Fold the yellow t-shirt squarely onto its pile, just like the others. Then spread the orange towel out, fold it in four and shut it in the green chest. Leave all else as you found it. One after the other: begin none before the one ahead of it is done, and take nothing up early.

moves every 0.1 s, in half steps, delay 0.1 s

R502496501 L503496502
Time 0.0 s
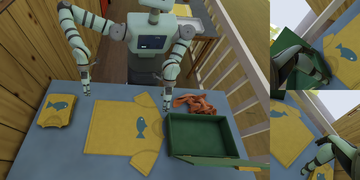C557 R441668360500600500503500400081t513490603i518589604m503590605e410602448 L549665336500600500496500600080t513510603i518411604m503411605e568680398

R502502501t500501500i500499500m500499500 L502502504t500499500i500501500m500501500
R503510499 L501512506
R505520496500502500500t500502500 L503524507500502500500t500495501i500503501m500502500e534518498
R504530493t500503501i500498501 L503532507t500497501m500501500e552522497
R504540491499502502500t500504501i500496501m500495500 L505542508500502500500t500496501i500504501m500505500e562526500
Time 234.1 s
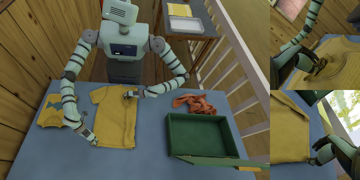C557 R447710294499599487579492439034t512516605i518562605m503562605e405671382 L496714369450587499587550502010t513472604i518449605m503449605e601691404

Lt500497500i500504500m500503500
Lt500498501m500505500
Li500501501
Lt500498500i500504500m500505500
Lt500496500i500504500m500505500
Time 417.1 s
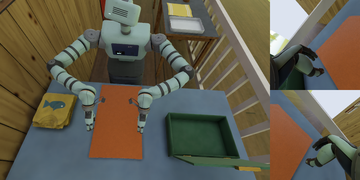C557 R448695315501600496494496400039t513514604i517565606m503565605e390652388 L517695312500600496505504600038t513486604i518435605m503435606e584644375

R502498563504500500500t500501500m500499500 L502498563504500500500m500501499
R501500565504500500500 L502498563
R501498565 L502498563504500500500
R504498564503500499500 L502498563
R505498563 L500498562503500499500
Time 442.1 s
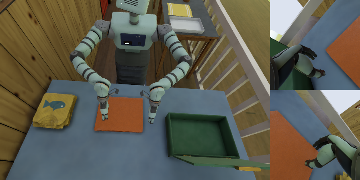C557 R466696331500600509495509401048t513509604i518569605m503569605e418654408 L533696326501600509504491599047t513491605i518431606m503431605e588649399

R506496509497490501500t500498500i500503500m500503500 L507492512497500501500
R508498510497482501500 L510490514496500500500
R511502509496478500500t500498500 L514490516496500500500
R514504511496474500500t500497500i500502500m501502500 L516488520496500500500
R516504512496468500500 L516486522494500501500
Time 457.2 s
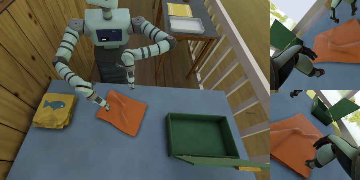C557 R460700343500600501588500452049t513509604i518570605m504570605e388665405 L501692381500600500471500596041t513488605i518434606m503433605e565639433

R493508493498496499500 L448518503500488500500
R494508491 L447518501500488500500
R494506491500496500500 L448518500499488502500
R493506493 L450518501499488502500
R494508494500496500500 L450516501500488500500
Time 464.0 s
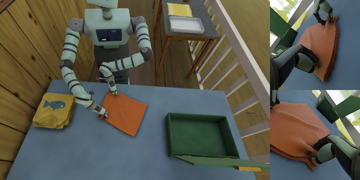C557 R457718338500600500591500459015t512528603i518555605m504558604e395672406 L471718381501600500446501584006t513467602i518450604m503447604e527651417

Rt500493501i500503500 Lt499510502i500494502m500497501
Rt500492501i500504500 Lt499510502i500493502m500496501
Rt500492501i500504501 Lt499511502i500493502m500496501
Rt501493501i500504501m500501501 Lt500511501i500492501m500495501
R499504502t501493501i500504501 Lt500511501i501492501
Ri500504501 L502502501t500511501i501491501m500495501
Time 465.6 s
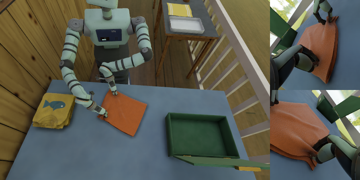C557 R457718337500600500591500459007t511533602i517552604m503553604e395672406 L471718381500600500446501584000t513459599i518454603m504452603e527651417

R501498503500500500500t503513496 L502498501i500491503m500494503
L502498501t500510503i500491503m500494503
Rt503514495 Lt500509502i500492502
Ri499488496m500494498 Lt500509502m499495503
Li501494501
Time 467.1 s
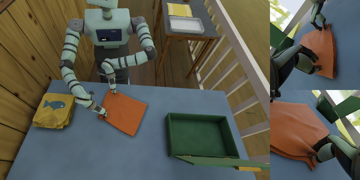C557 R457717337500600500591500459005t511533603i517550605m503551605e395672406 L471712382501600499466501594019t512476604i518444605m503444605e533649417

Rm501492497 L497496508498530499500t500508500i500493500m500493500
L497496508497530498500t500502500i500498500m500499500
L500498507496530500500t500507500i500493500m500494500
L499498509496530502500t500502500i500498500m500498500
L499496509494530501500t500506500i500495500m500495500
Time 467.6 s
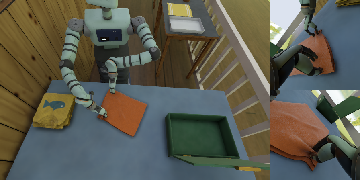C557 R457717337500600500591500459005t511533603i516550605m503551605e395672406 L470712384501600496495504600033t512484605i518437605m503438605e540651419

L499496509496530500500t500502500i500498500m500498500
L498498506497530501500t500504500i500496500m500496500
L498500506496530502500
L499502509494530501500
L499506509497530501500
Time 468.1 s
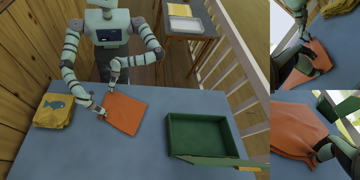C557 R457717337500600500591500459005t511533603i516550605m503550605e395672406 L469712385498600492524508597042t512488605i518433605m503433605e548654422

L498516506499524502500
L500520504497518501500
L500518504497512501500
L500512504499508502500
hold
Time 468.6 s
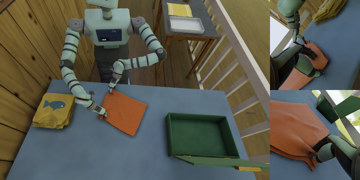C557 R457717337500600500591500459005t511533603i516550605m503550605e395672406 L469716386496599490541511590043t512489605i518432605m503432605e552658425

L499500502
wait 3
L500500500
hold
L499500502
L501500503
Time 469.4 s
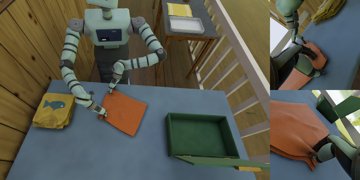C557 R457717337500600500591500459005t511533603i516550605m503550605e395672406 L469717386496599490542511590043t512489605i518432605m503432605e553659425

hold
L499500502
hold
L500500500t501498500i500501500
L500500500t501493500i500504500m500502500
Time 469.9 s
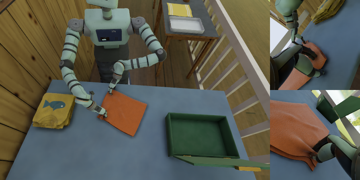C557 R457717337500600500591500459005t511533603i516550605m503550605e395672406 L469718386496599490542511590043t512489605i518432605m503432605e553659425

L500500500t500497500i500503500m500503500
L498500499t500494500i500504500
Lt499500500i500501500m500501500
L500500500t500499500i500501500
L500502500t501490498i499508499m500504499
Lt502480495i499513498m500507499
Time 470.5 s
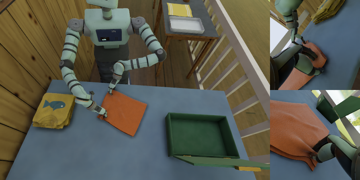C557 R457717337500600500591500459005t511533603i516550605m503550605e395672406 L469718386495599490542511590036t513483605i518435605m503435605e552659425

Lt502476493i499516496m500509498
L499500502i500514496m501509498
L499500502t501489497i500512497m501507499
L499500502t500497500i500507499
L499500502t500496499i500508499m500505500
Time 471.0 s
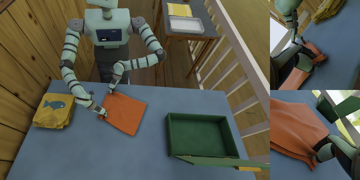C557 R457717337500600500591500459005t511532603i516550605m503550605e395672406 L469718385496599490542511590006t514464600i517447603m504443604e552659425

Lt500496499i500507499
Ri501484493 L499502502t500497500i500506499
L499502502t500498500
L499500502t500494498i500507498m500505499
Rt504521491 L498500499t500492497i500509497m500506499
Lt501488495i500511496m500507498
Lt501486494i500512496m500507498
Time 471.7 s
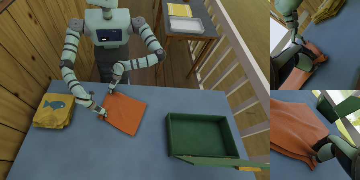C557 R457717337500600500591500459005t512532603i519549605m503550605e395672406 L469718385496599490542511590004t514465602i517449604m504447604e552659425

Rm500492497 L499500502t501485494
Lt501485493i499513495m500506498
L498500499m500506498
Lt501484493i499514495
Lm500506498
L500500500
Li499514494m500507497
Lt501483492
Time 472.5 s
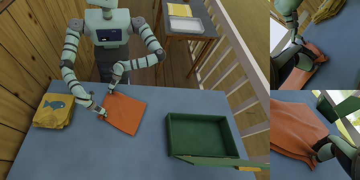C557 R457717337500600500591500459005t512533603i519549605m503550605e395672406 L468718384496599490542511590002t514465602i518450605m503450604e551659425

L499500502
hold
L500500500i499515494
hold
Lm501506498
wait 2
R501496503 L499496502
R501492503 L500490500
R501486503 L502484501501500498500
R501478503m501491496 L502480501503500499500m500506497
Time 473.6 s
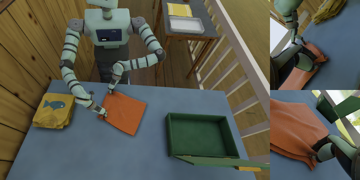C557 R457717337500600500591500459005t512533603i519549605m503550605e395672406 L468717384496599490542511590002t514465602i516450605m504451604e551659424

R501472503 L501474503
R501470503 L501470503501500498500
R501470503 L502468501501500498500
R501470503 L500468500503500499500
R501470503 L500470500503500499500
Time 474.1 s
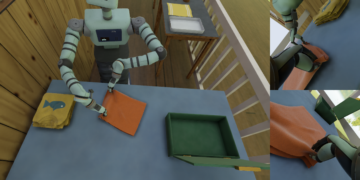C557 R457710337500600500591500459005t512532603i519549605m504550605e394669405 L469711384497600492542509590001t514465602i516450605m503451604e552653424

R502470504 L502470501503500499500
R502468504 L502468501503500499500
R502468501 L502470501
R502472501 L502472501501500498500
R501478503 L502478501
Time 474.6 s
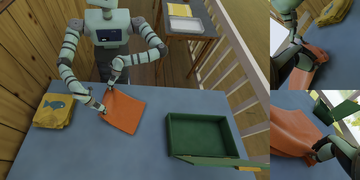C557 R457703337500600500591500459005t512533603i519549605m504550605e394665404 L469703383497600494542506590001t514465602i516450605m503451604e552647424

R499482502 L500482500
R499486502 L499486502
L501492503
R500494504
hold
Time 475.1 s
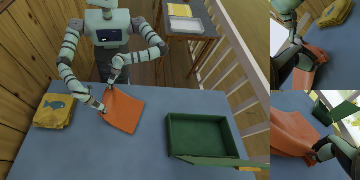C557 R458699337500600500591500459005t512533603i519549605m504550605e394663404 L469699383498600495542505590001t514465602i516450605m503451604e552645424

hold
R503490502 L502490501503500499500
R504482500 L506480499
R506476499 L507470497501500498500
R507470500 L509464497501500498500
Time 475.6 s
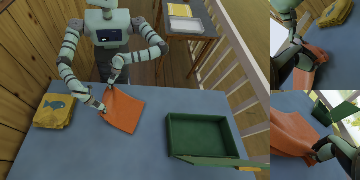C557 R458698336500600500591500459005t512533603i519549605m504550605e395662404 L470697383498600496542504591001t514465602i516450605m503451604e552643424

R509460501500502500500 L513456494503500499500
R509454501 L516448494504502498500t502482492
R509454501500502500500 L516448494504502498500
R507454500500504500500 L516446494503502499500
R506454502 L517446496503502499500
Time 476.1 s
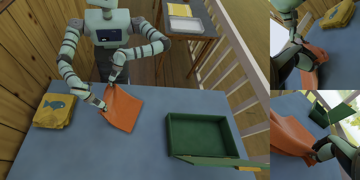C557 R460688335500600500591500458005t512533603i519549605m504550605e398657403 L473686381500600499543501590001t514465603i516450605m503451604e554636426

R504454505500504500500 L518448497503502499500
R500454504 L518446497501504498500
R500454504498506499500 L519448500i501516494
R498454506500508500500 L518448502500506500500
R496454509500508500500 L518446502500510500500
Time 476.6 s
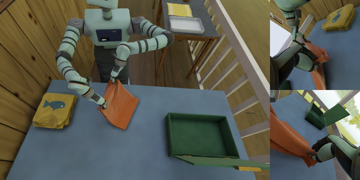C557 R461676335500600500589500454005t512533603i519549605m504550605e399650402 L479672379500600501546499589001t514465603i517450605m503451604e558628430

R496454514500510500500 L519446500500510500500m500507497
R496454517500512500500 L519448500500512500500t500481491
R495454518500514500500 L518448502500514500500
R494456520500514500500e483474504 L519448503500516500500t500481491
R492456523500516500500 L521450501500518500500e508488510
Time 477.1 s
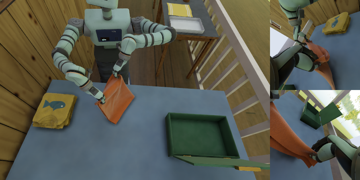C557 R461665338500600500584500446005t512533603i519549605m504551605e396644403 L483659379500600501554499584001t515465603i519450605m503452604e561624434

R492458528500520500500 L521452501500518500500
R489464531500522500500 L519458503500518500500
R488474533500522500500 L516468505500520500500
R487474535500520500500 L516472505500518500500
R487478539500520500500 L513474509500518500500
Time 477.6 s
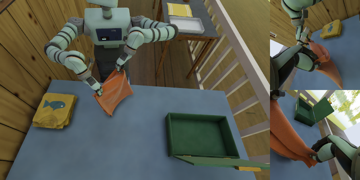C557 R458655345500600500571500430005t511533603i519549605m504551605e388637405 L489647379500600501569499572001t516465603i519450605m503452604e563622437

R486480541500522500500 L511476512498518499500
R485480542500522500500 L510480514500516500500
R485484545500520500500 L510484514500516500500
R487486546503520499500 L510486514500516500500
R488488545503522499500 L507488514500516500500
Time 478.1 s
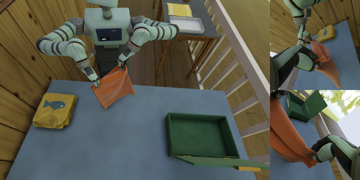C557 R454650356500600499556499417005t510533603i519549605m504551605e379632408 L493641382500600500580500560001t516465603i519450605m503452604e565622438

R488490545500522500500 L505490515500516500500
R487494546500522500500 L502494516500516500500
R489496547502520501500 L499496516500516500500
R489498547502520501500 L499496516500516500500
R490496548500522500500 L501496517500516500500
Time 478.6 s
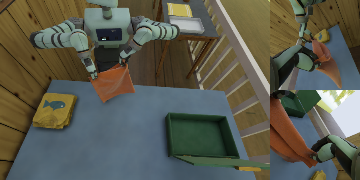C557 R451649368500600500538500407004t509533603i519548605m505551605e373625412 L494640385500600500588500547001t516465603i519450605m503452604e566623439

R491496551500522500500 L501496517500516500500
R491496551502522501500 L500496519500516500500
R493496548502518501500 L501498517500514500500
R494496539500516500500 L500498514501510498500
R495496530500512500500 L500498512501508498500
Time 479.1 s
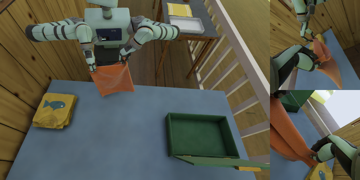C557 R449649381500600500518500402004t508533603i519548605m505551606e371617416 L494640389500600500594500533001t517465603i519450605m503452604e567625439

R495496523502508501500t507521491 L499496509500506500500
R499496513
L500496504
R499498502
hold
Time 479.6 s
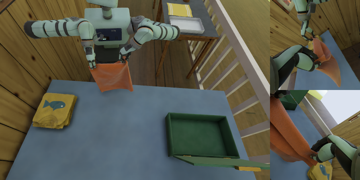C557 R448649386500600500512500401004t508533603i519548605m505551606e371614417 L494640391500600501596500529001t517465603i519450605m503452604e567625439

hold
hold
hold
L501498503 B498504498
B493513492
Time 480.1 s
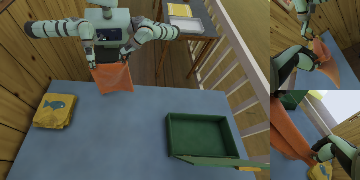C557 R448649386500600500512500401004t508533603i519548605m505551606e371614417 L494640391500600501596500529001t517465603i519450605m503452604e567625439

B486526485
B480538479
B476546474
B474550472
Ri498486494 B474551471
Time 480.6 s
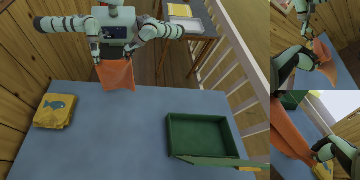C557 R455649397500600500506500400004t508533603i519548605m505551606e381613433 L501640399500600500597499523001t517465603i519450605m503452604e578625443

B476548473
B479541476
B483531482
B490519489
Rt508522491
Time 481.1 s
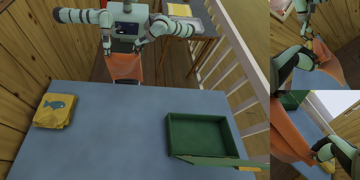C557 R468649412499600500496500400004t507533603i519547605m505551606e396614455 L515640410500600501599500514001t517465603i519450605m503452604e593625445

hold
hold
Ri498486494
hold
hold
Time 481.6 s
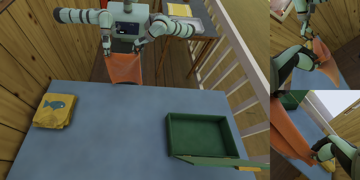C557 R467649412500600501495501400004t507533603i519547605m505551606e397614456 L513640409501600501599499513001t517465603i519450605m503452604e594625446

R502496504t508522490
hold
hold
hold
R501496510503500499500 L501496510503500499500
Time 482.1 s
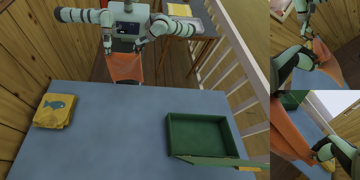C557 R468649413500600500495500400004t507533603i518547605m505551606e397614456 L514640410500600501599500513001t517465603i519450605m503452604e594625446

R502496516506500499500 L502496516506500499500
R501496520510500499500 L501496520510500499500
R499498523514500500500 L499498523513500501500
R500498529517500499500 L500500529516502501500
R500498533520502499500m499490496 L502500534520502499500
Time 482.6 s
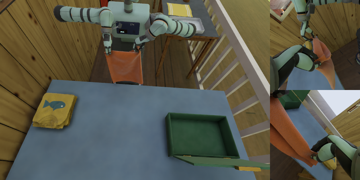C557 R468649417500600508496508400004t507533603i518547605m505551606e397612457 L514640414500600508599499513001t517465603i519450605m503452604e595625446

R502500534520502499500 L501500536520500499500
R502502534520500499500i499486494 L500502533520500499500
R499506531520500499500 L500506529522502500500
R499510523520500499500 L500510526520500499500
R501526517517500499500i500486494 L500526519516500498500
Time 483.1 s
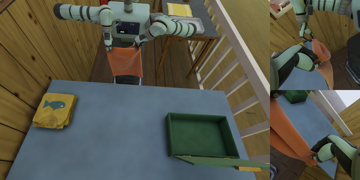C557 R469650425501597524495524403004t507532604i517547605m503550605e397610459 L515641422501597524599496512001t517465603i519450605m503453604e596625447

R501540510512500500500 L501542510512500500500
R501548506509500501500 L501548506509500501500
R500548504506500499500m500491496 L501546503506500499500
R500542504503500499500t508524489 L500540504503500499500
R500532504 L500534504
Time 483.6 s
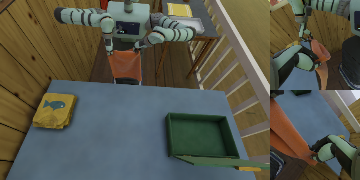C557 R469661428502593536495537407004t507531604i520545605m503550605e397615456 L515653426502593537599494511001t517465603i519450605m503453604e597631446

R500524504 L500524504
R501516503 L501516503
R499508502 L499508502
L499500502
hold
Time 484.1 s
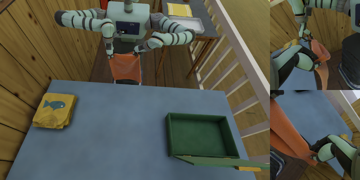C557 R469668429502593537495537407004t507531604i520545605m503550605e397619455 L515659426502593537599494511001t517465603i519450605m503453604e599635446

hold
hold
hold
hold
hold
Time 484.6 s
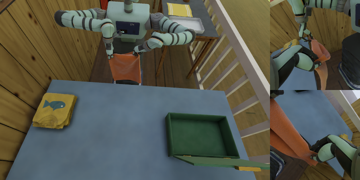C557 R469668429502593537495537407004t507531604i520545605m503550605e397619455 L515659426502593537599494511001t517465603i519450605m503453604e599635446

hold
hold
hold
hold
hold
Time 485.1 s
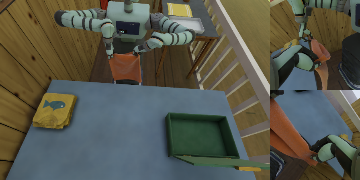C557 R469668428502593537495537407004t507531604i520545605m503550605e397619455 L515659426502593537599494511001t517465603i519450605m503453604e599635446

hold
hold
hold
hold
hold
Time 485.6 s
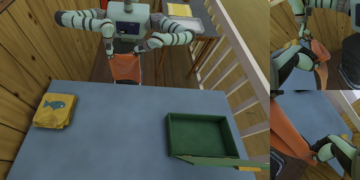C557 R469668428502593537495537407004t507531604i520545605m503550605e397619455 L515659426502593537599494511001t517465603i519450605m503453604e599635446

hold
hold
R499500497 L499502497
R500506493 L498506492
R500512486 L498510484
R500514481e501524487 L499514480
